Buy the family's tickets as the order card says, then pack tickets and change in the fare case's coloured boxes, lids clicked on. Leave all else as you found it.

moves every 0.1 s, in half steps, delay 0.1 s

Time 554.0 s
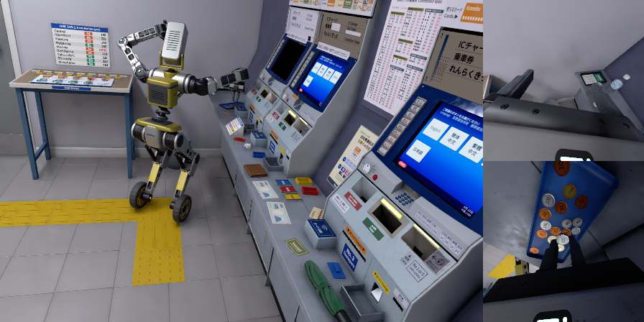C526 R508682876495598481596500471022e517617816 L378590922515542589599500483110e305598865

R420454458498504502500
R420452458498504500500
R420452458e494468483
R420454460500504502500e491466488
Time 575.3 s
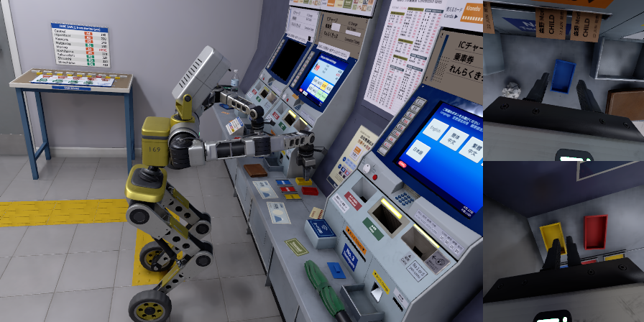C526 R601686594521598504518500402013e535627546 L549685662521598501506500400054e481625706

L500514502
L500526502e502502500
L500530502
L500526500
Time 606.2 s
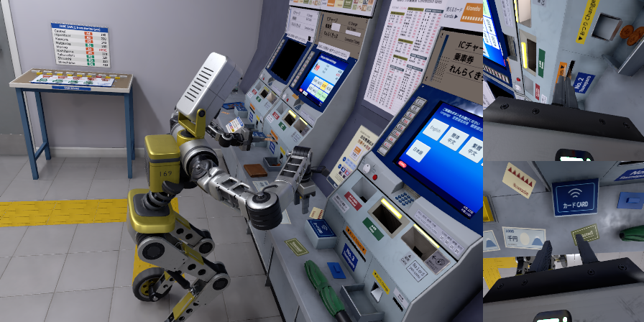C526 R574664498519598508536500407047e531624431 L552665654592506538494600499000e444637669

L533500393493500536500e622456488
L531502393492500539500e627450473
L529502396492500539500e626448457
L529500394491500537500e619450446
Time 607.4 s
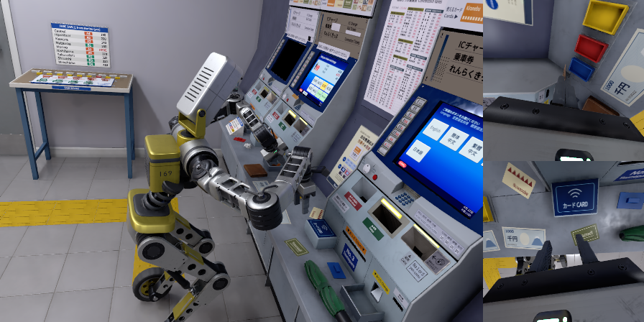C526 R575664498519598508536500407047e531624431 L572667586558575531425565484000e510616634

L532540475
L516522490
L506508499500500500500
hold
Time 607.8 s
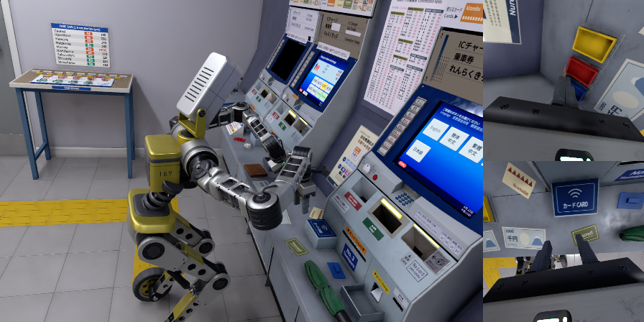C526 R575664498519598508536500407047e531624431 L579675579555578530423561483000e516622626

hold
hold
L500516500
L500532500e504510497
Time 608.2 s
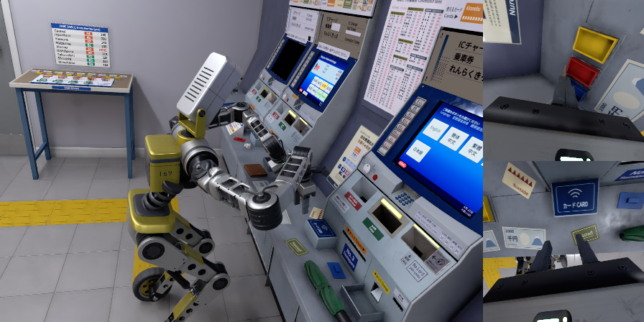C526 R575664498519598508536500407047e531624431 L579676579555578530423561483000e516622626

L500538498
L500534498
L500520500
hold
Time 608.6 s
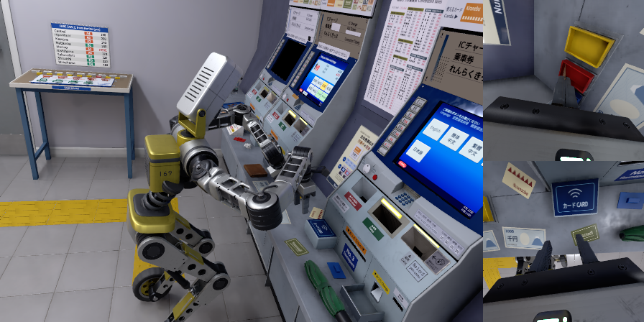C526 R575664498519598508536500407047e531624431 L579683579555578530423561483000e517625625

L498500500
hold
L500500500500500500512
hold
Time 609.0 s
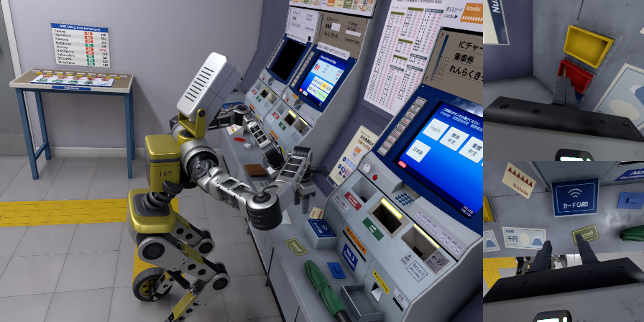C526 R575664498519598508536500407047e531624431 L579683579555578530423561483000e517625625

hold
hold
L498498500
L491488498
L483474497
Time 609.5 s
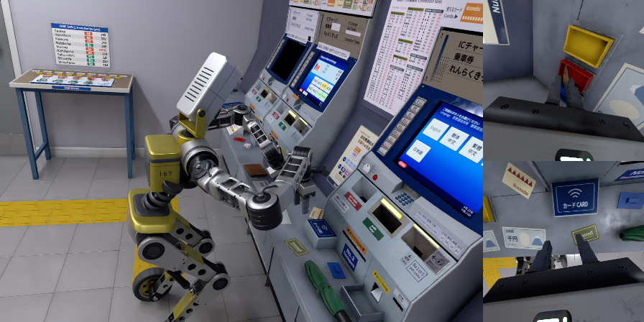C526 R575664498519598508536500407047e531624431 L578683579555578530423561483012e517625625

L475460499
L470448504
L468434523502500498500
L468428543502500491500
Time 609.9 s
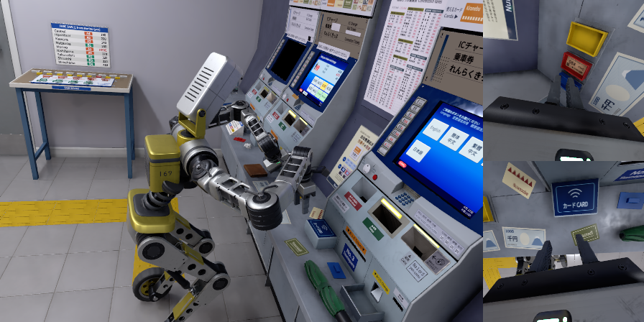C526 R575664498519598508536500407047e531624431 L574675579556578530423561483012e515621628

L472448569503500483500e448470564
L476472591505500476503e436486577
L480490600507500474500e431504580
L483498602506498472500e426516577
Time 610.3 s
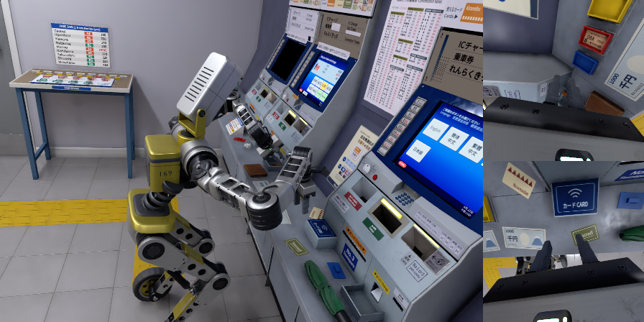C526 R575664498519598508536500407047e531624431 L567664596566568532433572486015e504615641

L483500602506498470500e420524574
L481498602508500470500e411530570
L479498603508500470500e403534563
L481500602508500470500e395540557
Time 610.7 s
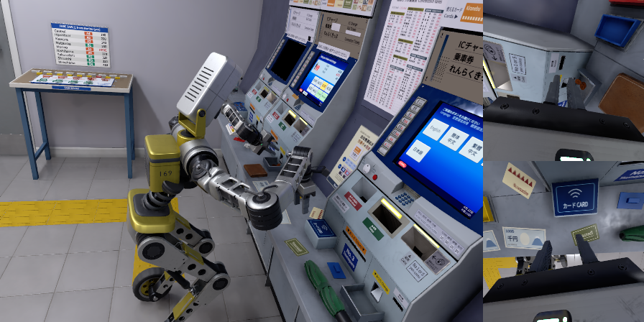C526 R575664498519598508536500407047e531624431 L564663615578552535448585488015e486620658

L481498602506500470500e393542543
L481498602506500470500
L481496602508500470500
L479496603508498470500
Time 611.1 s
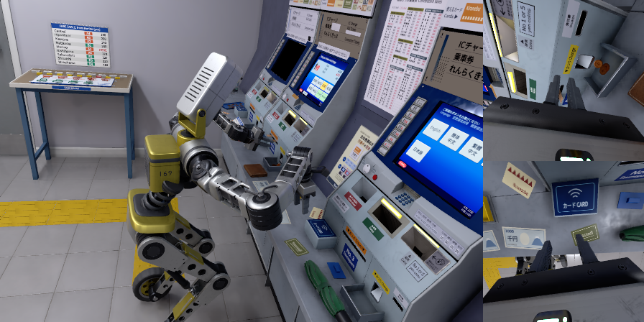C526 R575664498519598508536500407047e531624431 L559663640588529537471596493015e463629668

L479498603508498470500
L482502600508500470500
L498522588507500474500
L515542572504500481500
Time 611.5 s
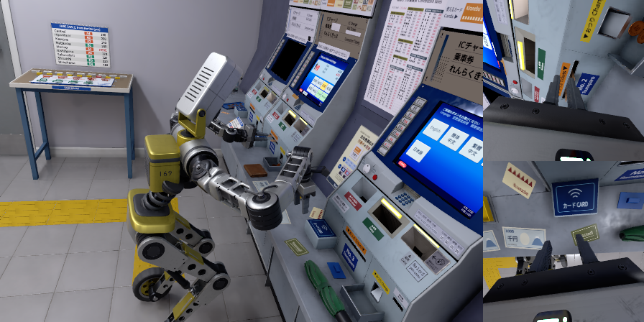C526 R575664498519598508536500407047e531624431 L555664662592507538493600498015e443637669

L523544542504502489500e533506503
L522534518e539500502
L515516503e524506499
Le508504500
